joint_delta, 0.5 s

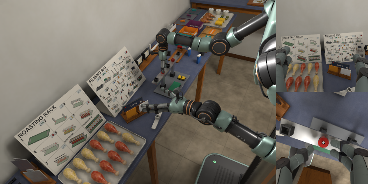R joints 39 -6 56 -4 -94 73, 616 -185 193, 1 1 -100, 35 -94 0, 34, tips 0 -26 145, 12 26 147, -12 25 147. L joints -36 10 139 0 -23 92, 452 239 383, 98 -7 -18, -10 -99 -11, 126, tips 0 75 145, 12 -74 147, -12 -74 147. Torso joints 930. Base. Camera 157 747 1000, 43 -58 -69, -86 -51 -11

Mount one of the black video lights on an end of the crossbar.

R431507628512463216501t500499500i500500500m500500500 L501500499500499500500 B500500500
